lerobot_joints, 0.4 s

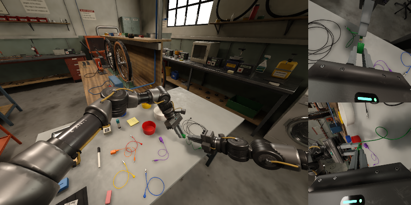R joints 87 50 -119 118 5 -10 -13, 538 -114 113, 45 79 -42, -21 -36 -91, 4. L joints 90 2 -103 58 -56 42 -143, 561 -66 98, -32 -56 -76, -87 50 0, 17. Torso joints 738. Base. Camera 137 17 602, 81 16 -56, 19 -98 0
{"right_j1.pos": 86.6, "right_j2.pos": 49.8, "right_j3.pos": -119.3, "right_j4.pos": 117.8, "right_j5.pos": 5.0, "right_j6.pos": -10.4, "right_j7.pos": -12.8, "right_grip.pos": 3, "left_j1.pos": 90.3, "left_j2.pos": 1.7, "left_j3.pos": -102.9, "left_j4.pos": 57.9, "left_j5.pos": -56.1, "left_j6.pos": 41.7, "left_j7.pos": -143.0, "left_grip.pos": 15, "t1.pos": 737.8, "forward.pos": 0.0, "left.pos": 0.0, "turn_left.pos": 0.0}

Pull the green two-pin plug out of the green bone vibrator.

{"right_j1.pos": 87.0, "right_j2.pos": 51.0, "right_j3.pos": -119.4, "right_j4.pos": 118.7, "right_j5.pos": 4.6, "right_j6.pos": -10.1, "right_j7.pos": -13.0, "right_grip.pos": 0, "left_j1.pos": 90.3, "left_j2.pos": 1.8, "left_j3.pos": -103.0, "left_j4.pos": 57.9, "left_j5.pos": -56.1, "left_j6.pos": 41.7, "left_j7.pos": -143.1, "left_grip.pos": 9, "t1.pos": 737.8, "forward.pos": 0.0, "left.pos": 0.0, "turn_left.pos": 0.0}
